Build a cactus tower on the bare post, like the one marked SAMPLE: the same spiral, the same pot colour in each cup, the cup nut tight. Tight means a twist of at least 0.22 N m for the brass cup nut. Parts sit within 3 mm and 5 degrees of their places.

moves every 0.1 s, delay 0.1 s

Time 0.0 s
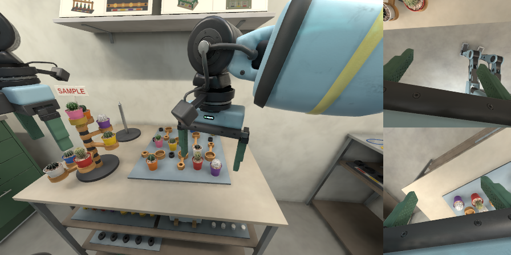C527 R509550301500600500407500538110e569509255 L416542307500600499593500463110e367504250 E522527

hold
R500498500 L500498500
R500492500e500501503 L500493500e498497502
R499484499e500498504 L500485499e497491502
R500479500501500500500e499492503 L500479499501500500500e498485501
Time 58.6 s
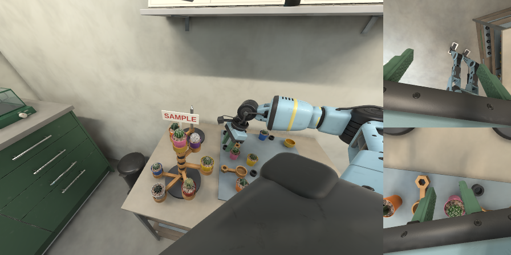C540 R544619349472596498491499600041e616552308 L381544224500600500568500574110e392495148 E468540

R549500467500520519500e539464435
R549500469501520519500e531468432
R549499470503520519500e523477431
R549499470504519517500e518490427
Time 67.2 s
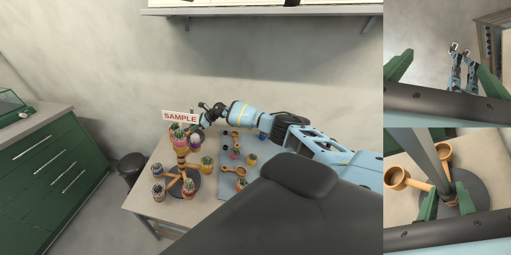C540 R499626397429568517524500597041e580569326 L381544224500600499568500574110e393495149 E468540

hold
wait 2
R508489498
R518478495
R529473491500503499500
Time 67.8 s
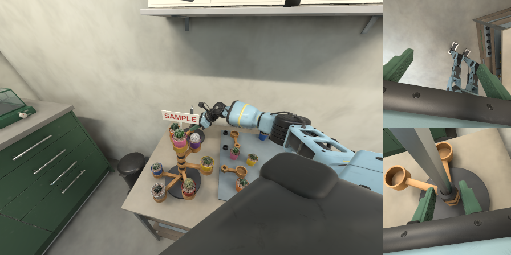C540 R501623396429568517524500597041e585566325 L381544224500600499568500574110e393495148 E468540

R536477486499508498500
R546486481499514497500
R553498475498519496500
R557503472497522496500
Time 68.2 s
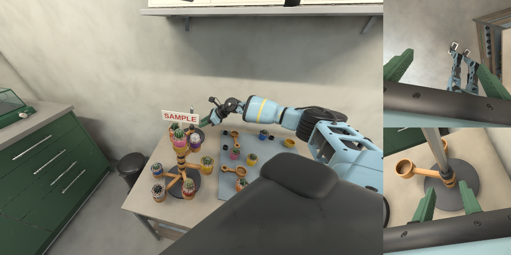C540 R519615390435571528539499592041e606557316 L381544224500600499568500574110e393495149 E468540

R557503472497522496500
R556503472496522496500
R557503471496523496500
R558503471496523496500
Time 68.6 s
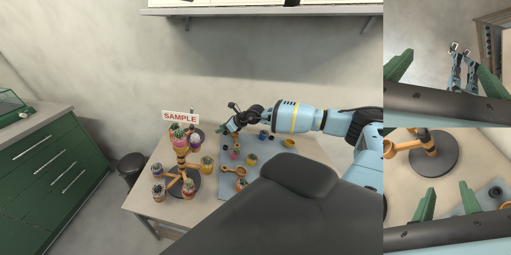C540 R540616379449575542563500578041e620550305 L381544224500600499568500574110e392495149 E468540

R558503471495523497500
R557503471495523497500e521482463
R557503470495522497500e519484461
R558503470495522498500
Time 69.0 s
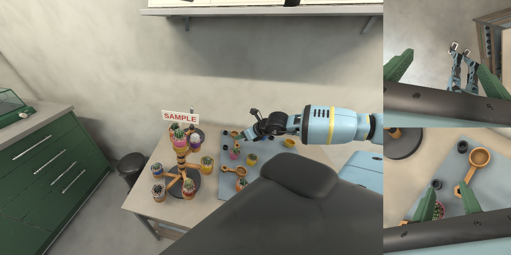C540 R565617366469580551586500552041e631541288 L381544224500600500568500574110e392495149 E468540

R559504469494523498500
R557503469494523498500
R557502469494522499500
R557503469495522500500e505487462
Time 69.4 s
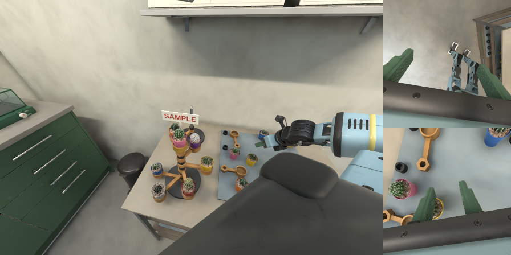C540 R593618351492585552599500516041e637532268 L381544224500600499568500574110e392495149 E468540

R557503469495523500500e503489464
R555503469494522500500e501488468
R553502470494521500500
R543502476496517500500
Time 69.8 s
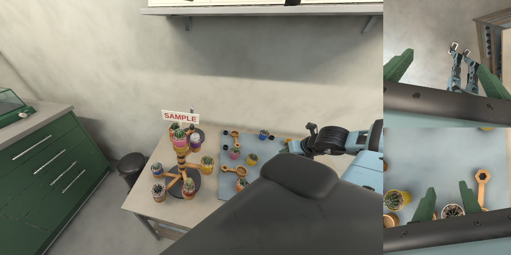C540 R614619339505589546599501487041e639528256 L381543224500600500568500574110e393495148 E468540

R531502483497512500500
R516501491498506500500
R505500497
hold
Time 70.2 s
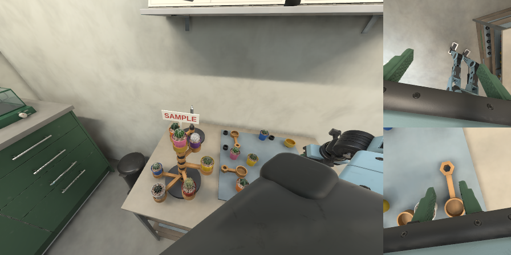C540 R628619331513591540595500469041e638525249 L381543224500600499568500574110e393495148 E468540

hold
R501513504
R503528508
R504538510
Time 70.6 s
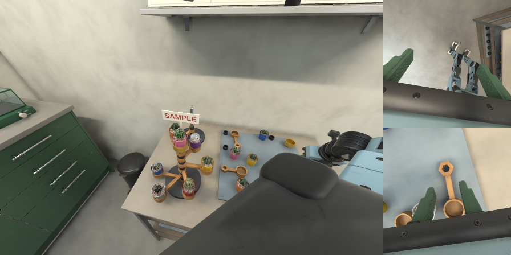C540 R629625333513591540595500469041e639528253 L381544224500600499568500574110e393495149 E468540

R504540510500501500500
R502536507
R500528503
R500515501
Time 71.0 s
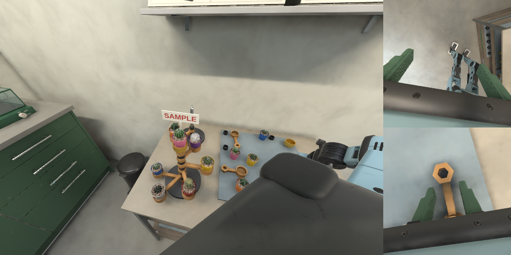C540 R630640336514591540595500468041e639536262 L381543224500600499568500574110e393495148 E468540

hold
R500500500
R500500499500500500460
hold
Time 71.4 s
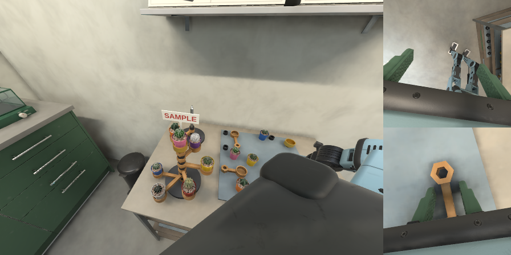C540 R630642336514591540595500468041e639537263 L381543224500600500568500574110e393495148 E468540

hold
hold
hold
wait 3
R500486500
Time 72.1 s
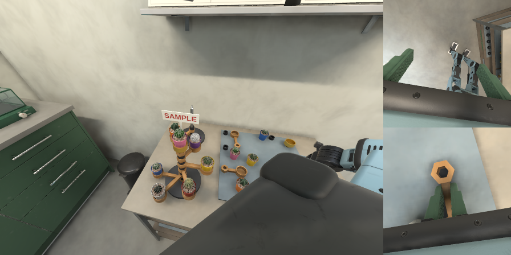C540 R630642336514591540595500468013e639537262 L381543224500600499568500574110e393495148 E468540

R499470501
R494456502500499500500e500480481
R487450505500498500500
R473453511500495500500
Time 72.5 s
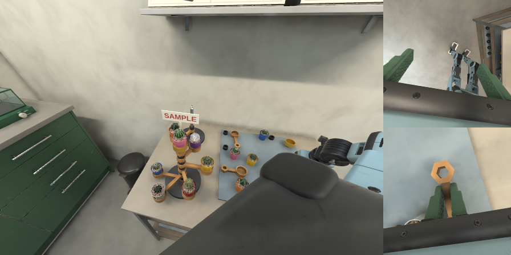C540 R629631336514591540595500469013e639532258 L381544224500600499568500574110e393495148 E468540

R458463517500493500500
R449472522500492500500
R446478523500492500500
R444480523500491500500
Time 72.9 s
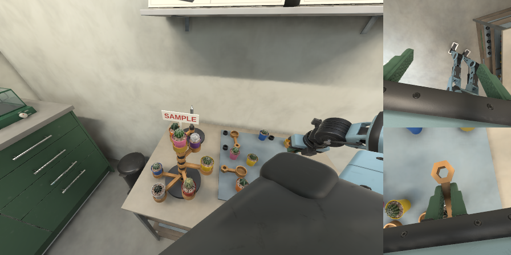C540 R613614343510591541597500477013e638528260 L381544224500600499568500574110e393495149 E468540

R444481523500491500500
R444481523500491501500e493519538
R444481523500491501500
R444480523501491500500
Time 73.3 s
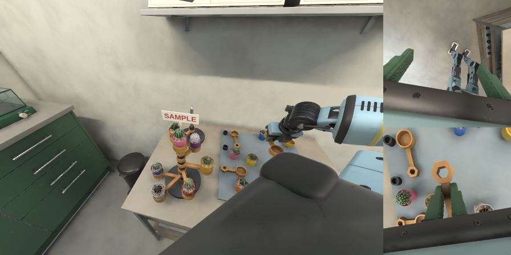C540 R586604354503591542600500492013e635536279 L381544224500600499568500574110e392495149 E468540

R444481523500491500500
R444480523500492500500
R444480523500491500500
R444481523501491500500
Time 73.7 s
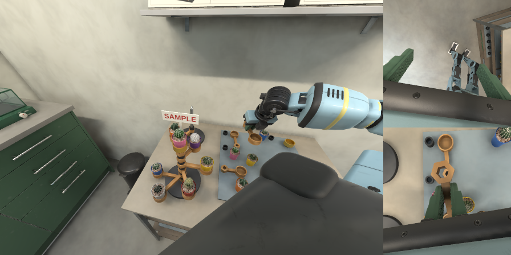C540 R562596364498591542600500505013e624545299 L381544224500600499568500574110e392495149 E468540

R444481523501491500500
R444480523501491500500
R445480522500492500500
R446481522500492500500e453504534
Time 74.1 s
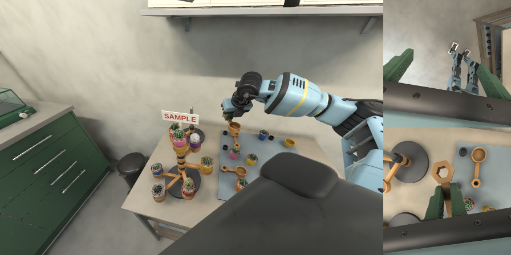C540 R538588374493591541598500518013e606551317 L381544224500600499568500574110e392495149 E468540

R449482521501492500500e455499528
R458485517501493500500
R470489512501495501500
R485495506
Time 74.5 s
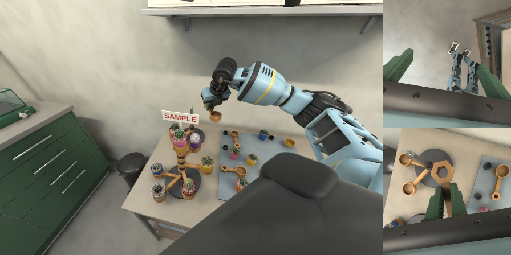C540 R520581381489591540596500528013e592551325 L381544224500600499568500574110e393495149 E468540

hold
R500500500500500500500
hold
R498501500
